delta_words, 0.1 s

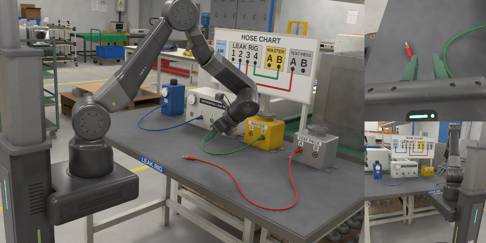R 126 450 1340, -51 73 46, 57 -12 81, 27. Base. Camera 549, 1 28 96, 100 -5 0

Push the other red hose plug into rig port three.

R right 1 down 15 near 18 tipnear 1 ccw 10 tipleft 6 B500500500
